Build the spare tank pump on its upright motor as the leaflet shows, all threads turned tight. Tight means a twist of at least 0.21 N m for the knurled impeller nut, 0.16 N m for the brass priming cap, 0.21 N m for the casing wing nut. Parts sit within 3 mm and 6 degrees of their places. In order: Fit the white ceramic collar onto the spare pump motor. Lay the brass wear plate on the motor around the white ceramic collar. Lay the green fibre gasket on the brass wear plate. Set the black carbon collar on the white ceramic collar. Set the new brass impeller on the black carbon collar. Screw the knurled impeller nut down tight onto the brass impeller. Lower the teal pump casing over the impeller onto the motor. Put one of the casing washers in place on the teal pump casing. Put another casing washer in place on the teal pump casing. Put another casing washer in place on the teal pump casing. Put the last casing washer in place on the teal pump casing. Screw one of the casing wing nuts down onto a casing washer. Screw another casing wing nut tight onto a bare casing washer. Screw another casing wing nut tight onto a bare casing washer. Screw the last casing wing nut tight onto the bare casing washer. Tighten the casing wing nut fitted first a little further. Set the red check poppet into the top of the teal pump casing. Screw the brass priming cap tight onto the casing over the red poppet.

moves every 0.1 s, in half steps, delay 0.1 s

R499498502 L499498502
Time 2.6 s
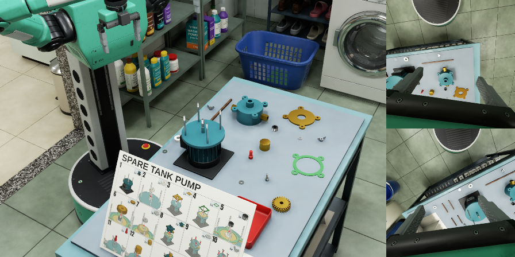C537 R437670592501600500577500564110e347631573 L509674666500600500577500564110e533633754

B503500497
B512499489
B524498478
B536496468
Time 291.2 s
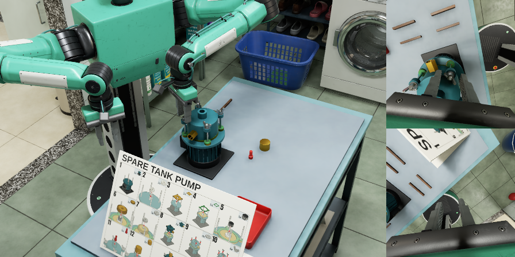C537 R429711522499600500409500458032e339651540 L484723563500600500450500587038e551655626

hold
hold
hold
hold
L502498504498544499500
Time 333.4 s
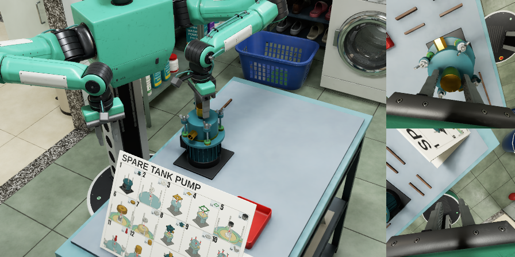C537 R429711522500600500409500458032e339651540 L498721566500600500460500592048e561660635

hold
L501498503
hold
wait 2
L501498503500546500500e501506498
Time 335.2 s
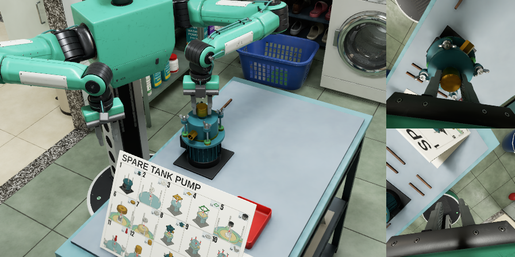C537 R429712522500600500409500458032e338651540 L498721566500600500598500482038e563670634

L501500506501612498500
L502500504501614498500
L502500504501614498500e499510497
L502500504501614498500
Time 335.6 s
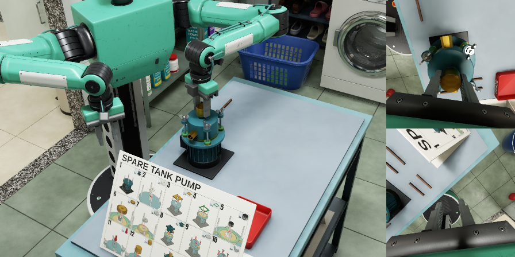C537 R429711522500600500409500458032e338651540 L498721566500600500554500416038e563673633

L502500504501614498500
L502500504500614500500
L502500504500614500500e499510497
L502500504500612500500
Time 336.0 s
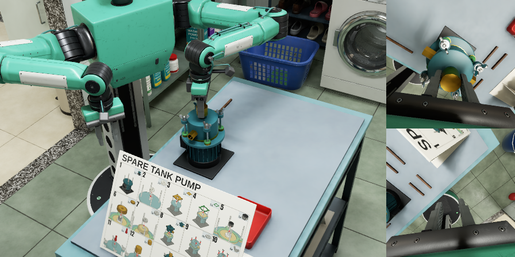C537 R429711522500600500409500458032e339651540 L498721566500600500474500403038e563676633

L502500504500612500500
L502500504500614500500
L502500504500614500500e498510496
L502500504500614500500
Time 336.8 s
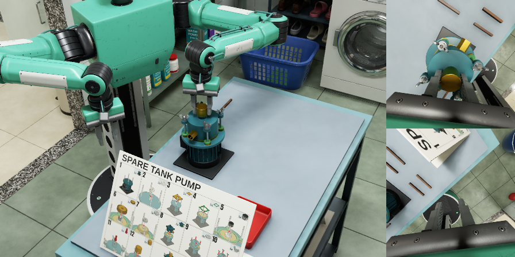C537 R429711522500600500409500458032e339651540 L498721566500600500405500533038e563680632

hold
hold
L501496503498494499500
L501498503500460500500
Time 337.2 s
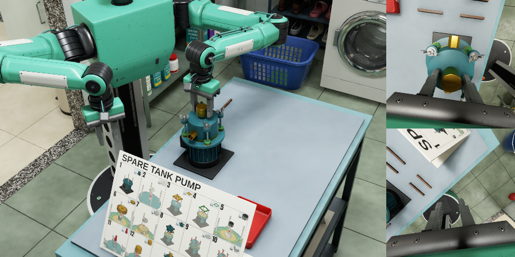C537 R429711522499600500409500458032e339651540 L498721566500600500419500559049e563681632

L501498503500420500500e498492499
L501498503500400500500
L501498503498396499500
L499498504500396500500e498494499
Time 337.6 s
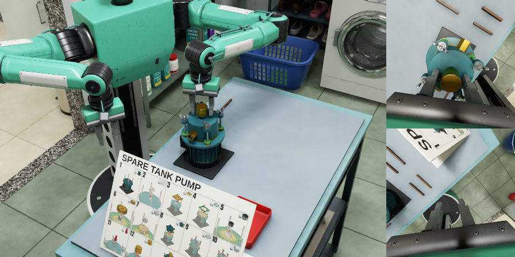C537 R429712522499600500409500458032e339651540 L498721566500600500401500516049e563679632

L499498504500398500500
L502498504500398500500e501486503
L502498504500398500500
L501498503498396499500
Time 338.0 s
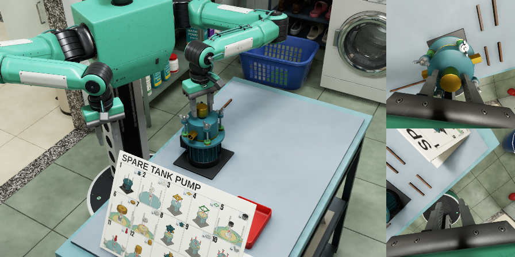C537 R429712522500600500409500458032e339651540 L498721566500600500417500445049e563677632

L499500502498396499500
L501498503500396500500e498494499
L501498503499396502500
L501498503500398500500e501486503
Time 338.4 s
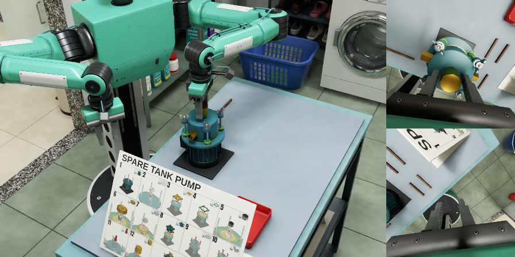C537 R429711522500600500409500458032e339651540 L498721566500600500477500403049e563676632

L501498503500404500500
L501496503500438500500
hold
hold
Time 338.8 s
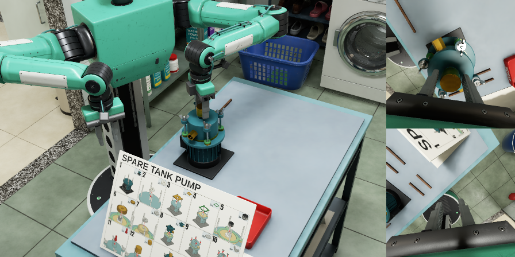C537 R429711522500600500409500458032e339651540 L498721566500600500539500408049e563673633

L501500503500500500479
hold
hold
hold
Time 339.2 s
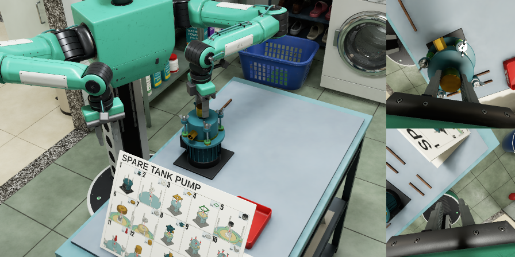C537 R429711522499600500409500458032e339651540 L498721566500600501540501408038e563673633

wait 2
L501498503500540500500
L501498503500580500500
L501498503500596500500e499510497
L499500504500598500500
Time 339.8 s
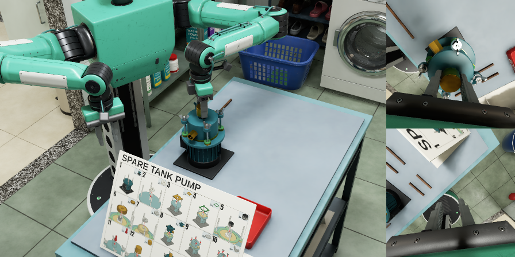C537 R429712522500600500409500458032e339651540 L498721566500600501514501401038e563675633

L499500504500598500500
L499500504500598500500e499512497
L499500504500598500500
L499500504500598500500
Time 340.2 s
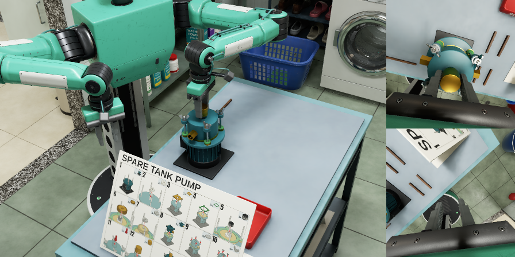C537 R429712522499600500409500458032e338651540 L498721566500600500446500416038e563677632

L499500504500598500500e502506501
L501500506500592500500
L501500506500558500500
L501498506500524500500
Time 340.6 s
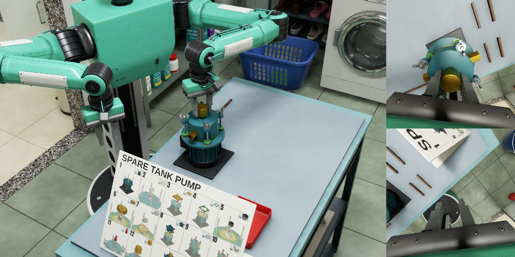C537 R429712522500600500409500458032e338651540 L498721566500600500405500470038e563678632

hold
hold
L501498506500500500513
hold
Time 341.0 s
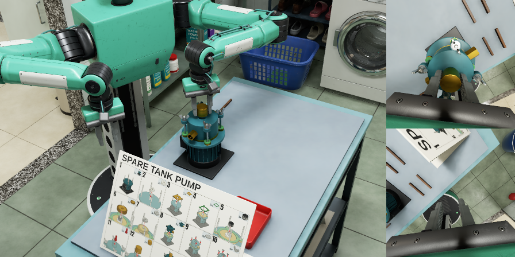C537 R429712522500600500409500458032e339651540 L498721566500600500402500479038e563678632

hold
hold
hold
hold
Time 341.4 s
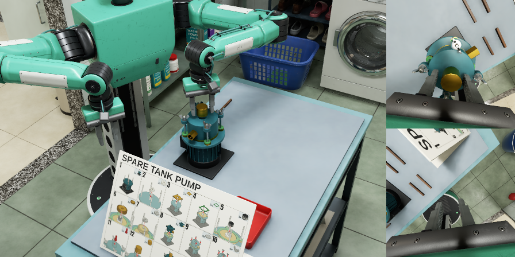C537 R429711522499600500409500458032e339651540 L498721566500600500402500479051e563678633

hold
L501474503
L505448506500498500500
L524438514500490500500
L551448525500480500500
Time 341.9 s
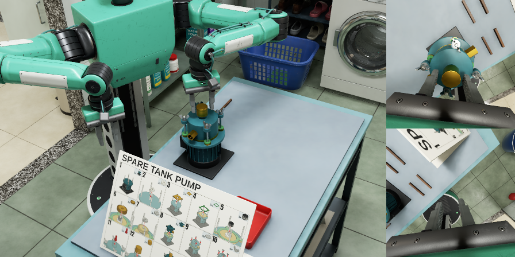C537 R429711522499600500409500458032e339651540 L499716566500600500402500479051e563676633

L582466540500468500500e542486566
L604484550500458500500e551496584
L613498554500454500500e550504590
L613506554500454500500
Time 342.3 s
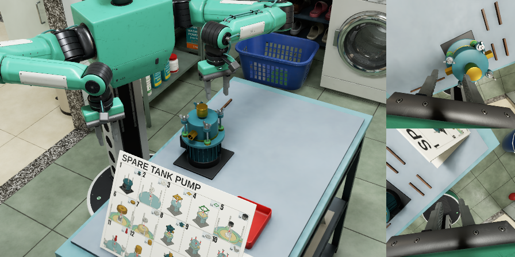C537 R429711522500600500409500458032e339651540 L511709572500600500407500463051e571673645

L612510553500454500500
L612512553500454500500
L610512552500456500500e526510586
L606510551500458500500
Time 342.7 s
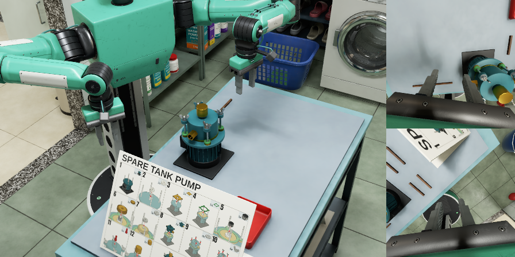C537 R429711522500600500409500458032e338651540 L538711583500600500428500431051e579676665

L595506546501462498500
L578504539501468498500
L555500526501476498500
L535498517500484500500
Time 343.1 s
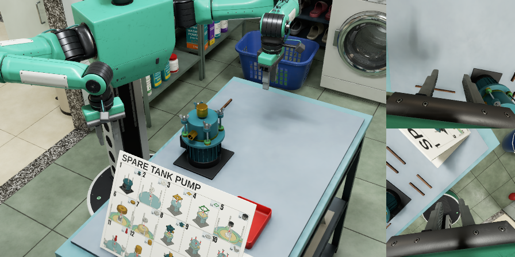C537 R430711522499600500409500458032e338651540 L558713593500600500450500414051e583678680

L516498509
hold
hold
hold
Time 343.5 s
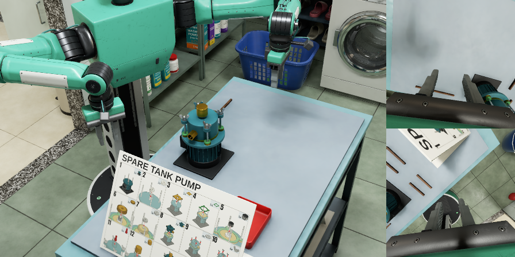C537 R429711522499600500409500458032e339651540 L563713595500600500456500410051e583678684

hold
hold
L496498499
hold
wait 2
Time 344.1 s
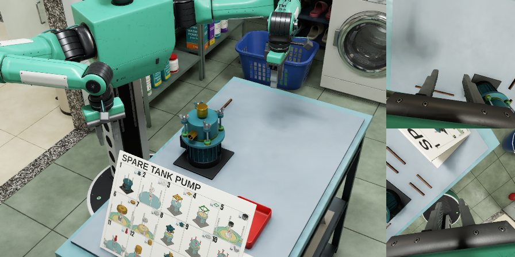C537 R430711522499600500409500458032e339651540 L563713594500600500456500410051e583678683

hold
hold
hold
hold
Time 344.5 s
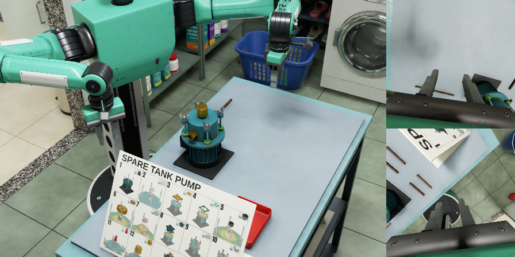C537 R430711522499600500409500458032e339651540 L563713594500600500456500410051e583678683

hold
hold
hold
hold
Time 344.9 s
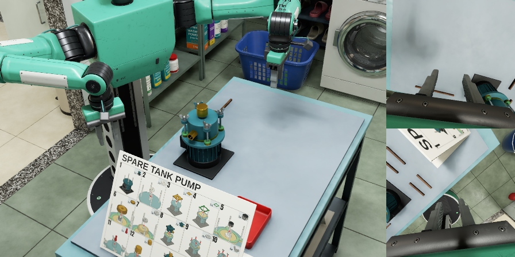C537 R430711522499600500409500458032e339651540 L562713594500600500456500410051e583678683

done
